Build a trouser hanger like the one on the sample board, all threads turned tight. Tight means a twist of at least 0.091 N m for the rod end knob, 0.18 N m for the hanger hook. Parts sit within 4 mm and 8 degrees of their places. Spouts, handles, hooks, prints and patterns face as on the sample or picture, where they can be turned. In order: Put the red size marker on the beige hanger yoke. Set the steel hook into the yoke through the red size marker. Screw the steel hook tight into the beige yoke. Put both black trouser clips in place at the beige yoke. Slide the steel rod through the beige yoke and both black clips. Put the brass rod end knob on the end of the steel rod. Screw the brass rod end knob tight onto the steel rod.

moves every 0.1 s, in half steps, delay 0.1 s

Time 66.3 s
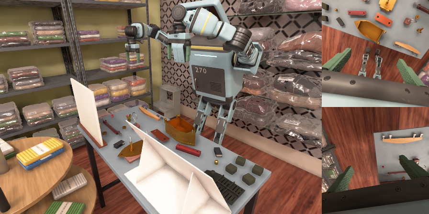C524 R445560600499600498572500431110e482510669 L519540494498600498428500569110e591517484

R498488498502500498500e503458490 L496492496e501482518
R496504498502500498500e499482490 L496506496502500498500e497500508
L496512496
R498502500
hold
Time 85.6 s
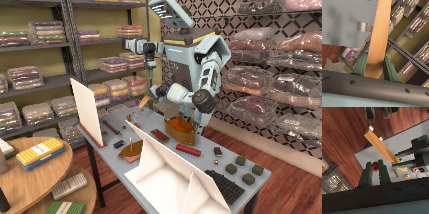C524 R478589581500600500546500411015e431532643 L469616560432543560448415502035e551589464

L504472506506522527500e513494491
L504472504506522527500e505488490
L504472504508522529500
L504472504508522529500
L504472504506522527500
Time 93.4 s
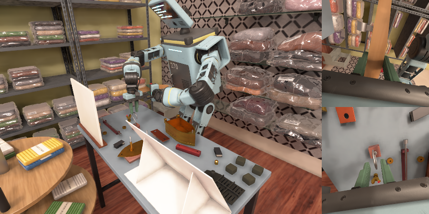C524 R455623506501600499423500436025e456552582 L472601562453500588501400501035e545575458

R500556502
R500560502
R500554500
R500542500
R500528500
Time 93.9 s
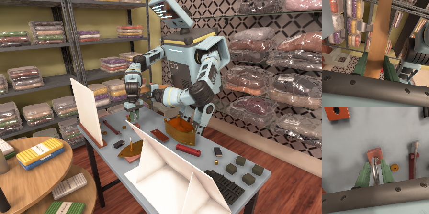C524 R455637507502600499422501437025e459561581 L472601562453500588501400501035e545575458

R500514500
hold
hold
R500500500500500500475
hold
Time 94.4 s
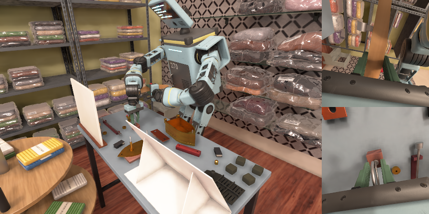C524 R455640507501600499422501437025e461563581 L472601562453500588501400501035e545575458

hold
hold
hold
hold
R502476500
R502452502
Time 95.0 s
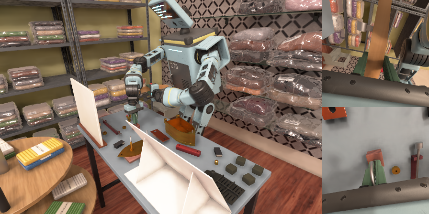C524 R455640507501600499422501437004e461563581 L472601562453500588501400501035e545575458

R503432508500504500500
R507424513500508500500
R509412519502512500500
R510408525502516498500
R510404525500518498500
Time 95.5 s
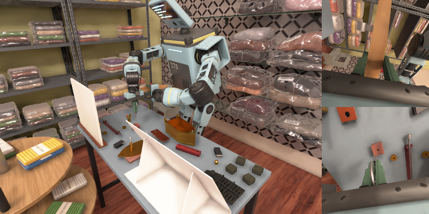C524 R456619510501600499418500442004e453552585 L472601562453500588501400501035e545575458

R510402527500518500500e476436528
R512402527500516500500e482436527
R512404525500516498500e486442525
R512406525502516498500
R512406527502516500500
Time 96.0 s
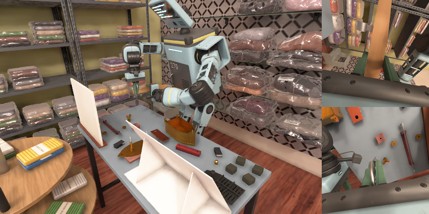C524 R459592518501600499410501456004e447535593 L472601562453500588501400501035e545575458

R514410531500516500500
R515420539500518500500
R522444554500518498500
R529466568500516498500
R534486581502516500500
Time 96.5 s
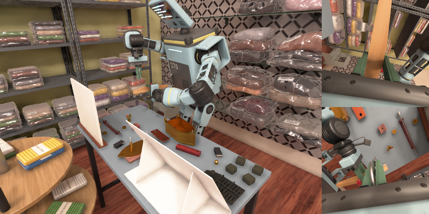C524 R464572529501600499404501472004e444522602 L472601562453500588501400501035e545575458

R538498589502516500500
R541508591500516498500
R540516589500516498500e481492565
R536524583502516498500
R531530570502512498500
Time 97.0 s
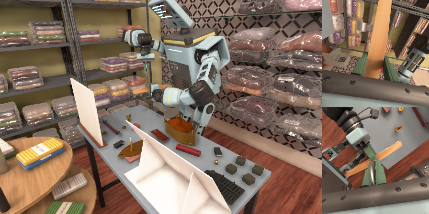C524 R474573554501600499401501487004e437518620 L472601562453500588501400501035e545575458

R521530548500508498500
R510526525
R505514508500502500500
R502504502
hold
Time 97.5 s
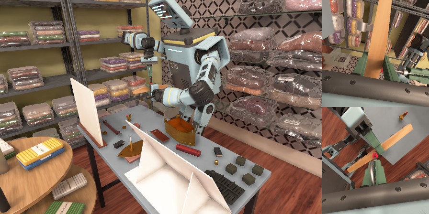C524 R478579563501600499400501493004e435520627 L472601562453500588501400501035e545575458

R500500500
hold
R500504500
R502506500
R502508502498500502500
R500508502
R500510502
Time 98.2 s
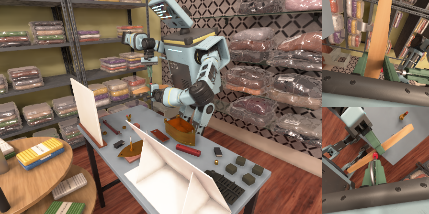C524 R479580563501600498400501493004e435521627 L472601562453500588501400501035e545575458

R500510502
R500508500
R500508500
R500510500
R500510500
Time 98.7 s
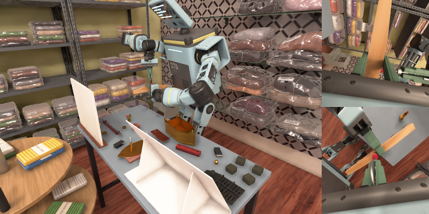C524 R479583563500600498400500493004e434522627 L472601562453500588501400501035e545575458

R502510500
R502510500
R500508500
R500508500
R500510500
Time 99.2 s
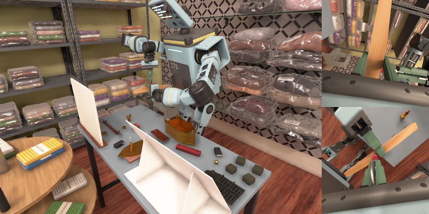C524 R479586563500600498400500493004e434524627 L472601562453500588501400501035e545575458

R500510502
R500510502
R500508500
R500508500
R500498500 L500498500500500500500
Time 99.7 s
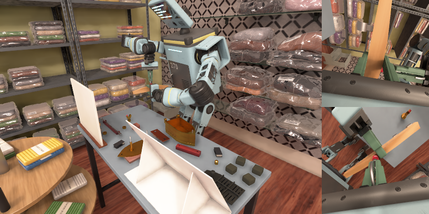C524 R479588563501600498400500493004e434525627 L472601562453501588501400501035e545575458

hold
hold
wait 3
R500502500
R500504500500506500500
R500504500500544500500
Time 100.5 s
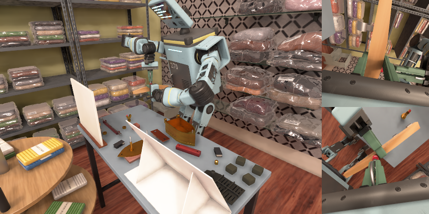C524 R479588563500600498400500493004e434525627 L471601562453501588501400502035e545575458

R500502500500586498500
R500502500500604498500e504484500
R500502500500600498500
R500502500500564500500
hold
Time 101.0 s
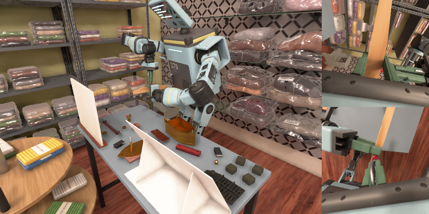C524 R479588563501600498420502560004e434523627 L471601562452501588501400502035e545575458

hold
hold
R498502500500456500500
R498502502502414502500
R500502500500398502500
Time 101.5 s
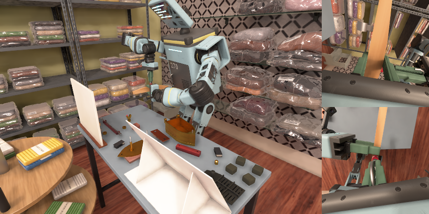C524 R479588563501600498418502558004e434523627 L471601562452501588501400502035e545575458

R500502500500398502500e498510500
R500502500502398502500
R500502500502396502500
R500504500500396502500
R500504500500402500500
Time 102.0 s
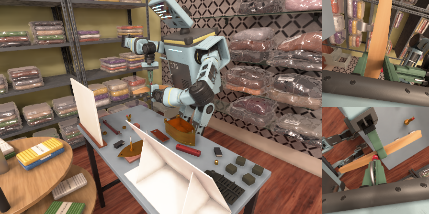C524 R479588563500600498406499466004e434527626 L472601562453501588501400502035e545575458

R500502500502440500500
R500502500500486500500
R502502500500540500500e500490502
R500504502500584498500
R500502500500602498500
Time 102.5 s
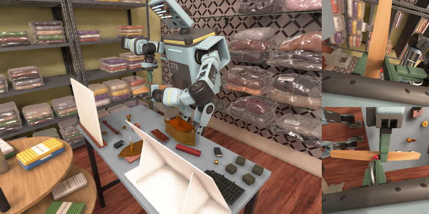C524 R479588563500600498421499438004e433528626 L472601562453501588501400502035e545575458

R500502500500600498500e502484500
R500502500500564498500
hold
hold
R500502500500500500500
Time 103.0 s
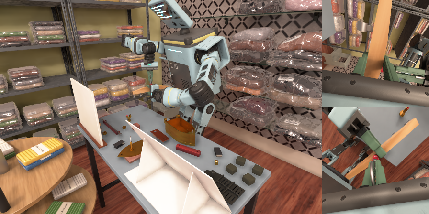C524 R479588563501600498400501500004e434525627 L471601562453501588501400502035e545575458

hold
R500504500500500500518
hold
hold
hold
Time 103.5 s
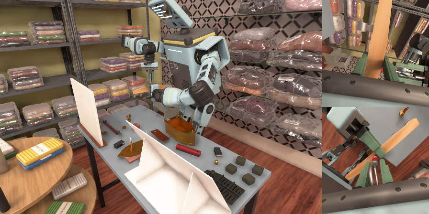C524 R479588563500600498400500501022e434525627 L472601562453501588501400502035e545575458

R500494500500500500534
R504462500
R506436500
R510454501
R514484503
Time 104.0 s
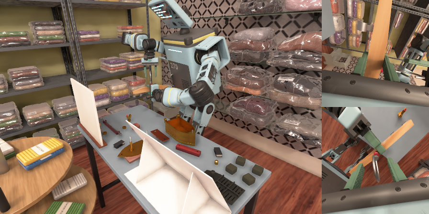C524 R480580563500600498400500501056e435521627 L472601562453501588501400502035e545575458

R521498520
R527502536500502500500
R540502531
R551500512
R549500484500502500500e518482451
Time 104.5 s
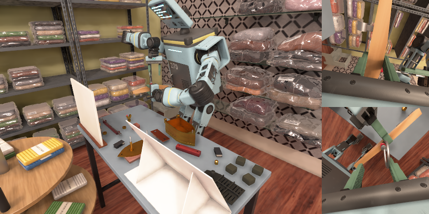C524 R487579569500600498400500502056e435519628 L472601562453501588502400502035e545575458

R539500461
R514500449
R490502449500502498500
R465502461
R449500480500502500500
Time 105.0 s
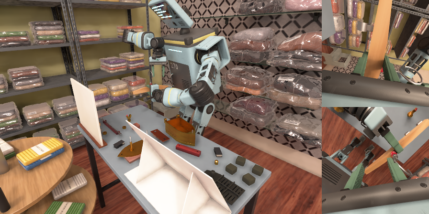C524 R492579559501600498400501504056e439518616 L471601562452501588501400501035e545575458

R449500506
R458500529500502500500
R477502546
R500502552500502500500
R525500544
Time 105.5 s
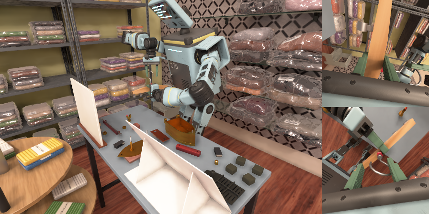C524 R482579564501600498400501505056e435520625 L471601562453501588501400502035e545575458

R544500527500502500500e506482496
R552500502
R550500480500502500500
R531502458500502500500
R510500449500502500500
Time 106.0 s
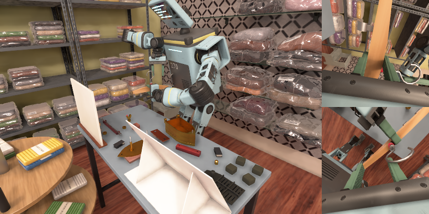C524 R493579566500600498400500507056e437517622 L472601562453501588502400501035e545575458

R484500451500502500500
R463500463500502500500
R449500488500502500500
R447500512
R461500533500502500500
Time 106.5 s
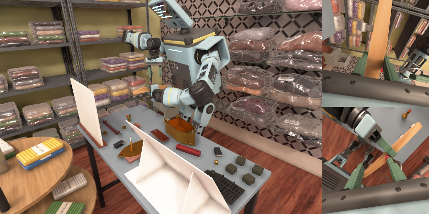C524 R485579557500600499400501509056e438519617 L471601562453501588500400502035e545575458

R483502547
R508502549500502500500
R529500542
R547500521500502500500
R552500498500502500500e515478463
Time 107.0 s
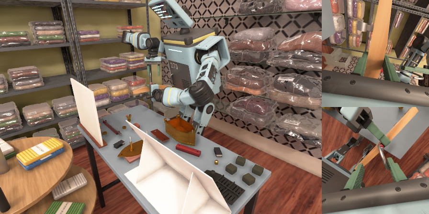C524 R486580568500600498401501511056e435519628 L472601562453501588501400502035e545575458

R546500473500502500500e518482447
R529500456500502500500
R504502448500502500500
R478500450500502500500
R458500471
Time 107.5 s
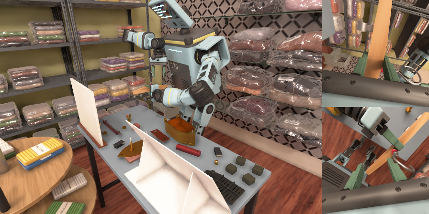C524 R493580559500600498401500513056e439517615 L472601562453501588501400501035e545575458

R448500492500502500500
R451500516
R463502537500502500500
R488502549
R512500551500502500500
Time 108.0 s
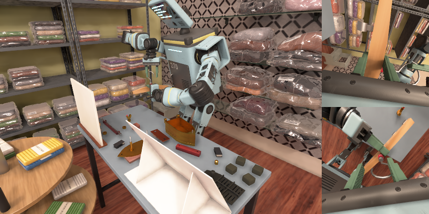C524 R482580562500600499401501515056e436519623 L471601562453501588501400502035e545575458

R533500537
R549500518500502500500
R553500492500502500500e515482457
R544500469500502500500e520482445
R522500451
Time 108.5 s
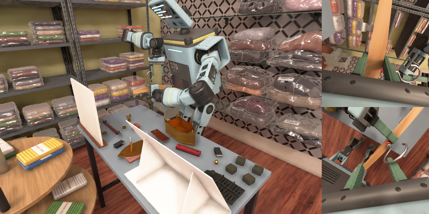C524 R492580566500600498401500516056e437517623 L472601562453501588502400502035e545575458

R498500446500502500500
R473502458
R454500475500502500500
R448500498
R452502521500502500500
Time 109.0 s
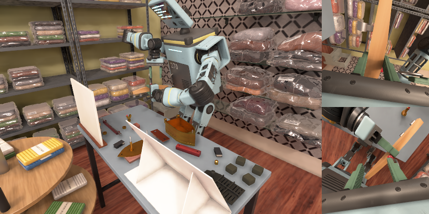C524 R487580556500600499402501518055e439518615 L471601562452501588500400501035e545575458

R469502542500502500500
R490500551500502500500
R519500547500502500500
R530502532500502500500
R496514500
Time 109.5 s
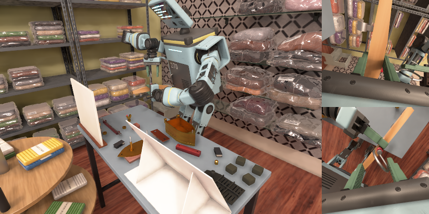C524 R484581567500600498402501520056e436519627 L472601562453501588501400502035e545575458

R456528473500500500480
R460540477e494524498
R484540493
R500524500
hold
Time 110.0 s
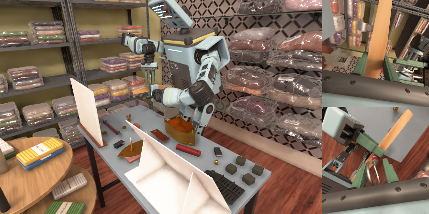C524 R478589563501600498402501520036e434523627 L471601562453501588501400502035e545575458

hold
R500500500500500500478
hold
hold
hold
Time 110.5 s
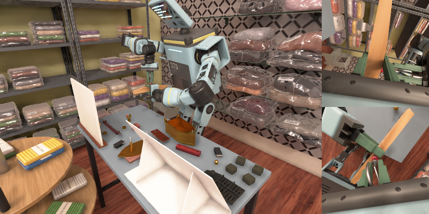C524 R479589563500600498402501520014e434524627 L471601562453501588501400502035e545575458

R500500500500500500486
hold
hold
hold
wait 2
R500500500500510500500
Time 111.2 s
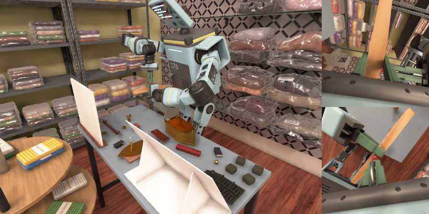C524 R479589564501600498402501520004e434524627 L471601562452501588501400502035e545575458

R500500500500522500500
R500500500500526500500
R498500500500524500500
R498500500500524500500
R498500500500524500500
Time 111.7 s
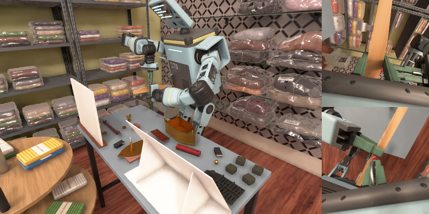C524 R479589563501600498407501537004e434524627 L471601562452501588501400502035e545575458

R500500500500524500500
R500500500500526500500
R498500500500526500500
R498500500500524500500
R498500500500524500500e502490500
